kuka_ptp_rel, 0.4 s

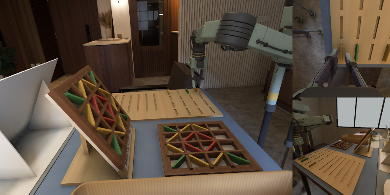R joints -8 107 87 124 74 83 -7, 452 -324 44, 0 0 -100, 95 -31 0, 21. Torso joints 590. Base. Camera 1001 452 354, -28 -88 -38, -94 33 -5

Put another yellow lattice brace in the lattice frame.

PTP_REL {A1 0.17, A2 -0.61, A3 1.29, A4 0.29, A5 1.22, A6 -0.78, A7 -0.24}
